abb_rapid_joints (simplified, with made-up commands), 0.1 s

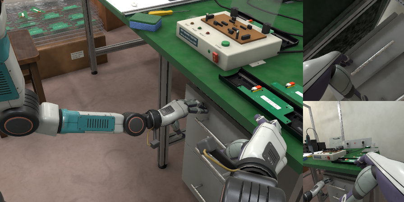R joints 62 60 -75 117 -117 8 -129, 519 -47 785, 0 80 -60, 90 26 34, 93, tips 15 -10 122, 21 103 119, 4 105 123, -13 105 119, -28 101 98. L joints 6 10 2 78 44 12 -32, 580 307 513, 71 13 -69, -68 -12 -72, 93, tips 15 10 122, 21 -103 119, 4 -105 123, -13 -110 118, -28 -102 98. Torso joints 236. Camera 256 -433 1198, 19 78 -60, 97 -24 0
T_ROB_R: MoveAbsJ [61.8,60.0,-74.9,116.7,-117.1,7.5,-129.4], v10, fine, tool0;
T_ROB_R: g_MoveTo 93.1;
T_ROB_R: Set_thumb [14.8,-9.7,122.0];
T_ROB_R: Set_index [21.3,103.4,119.1];
T_ROB_R: Set_middle [3.9,105.1,122.9];
T_ROB_R: Set_ring [-12.6,105.4,119.5];
T_ROB_R: Set_little [-28.4,101.5,98.4];
T_ROB_L: MoveAbsJ [5.6,10.3,1.6,77.6,44.0,11.8,-32.0], v10, fine, tool0;
T_ROB_L: g_MoveTo 93.1;
T_ROB_L: Set_thumb [15.0,10.1,121.9];
T_ROB_L: Set_index [21.3,-103.4,119.0];
T_ROB_L: Set_middle [3.7,-105.5,122.7];
T_ROB_L: Set_ring [-13.3,-109.8,117.9];
T_ROB_L: Set_little [-28.4,-101.5,98.4];
Set_torso [235.6];

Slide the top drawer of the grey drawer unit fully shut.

T_ROB_R: MoveAbsJ [61.9,60.1,-74.8,116.8,-117.1,7.6,-129.4], v10, fine, tool0;
T_ROB_L: MoveAbsJ [8.4,11.3,0.6,74.7,45.7,11.9,-32.7], v150, fine, tool0;
T_ROB_L: Set_thumb [14.9,9.8,122.0];
T_ROB_L: Set_middle [3.4,-107.2,122.3];
T_ROB_L: Set_ring [-12.3,-106.6,119.0];
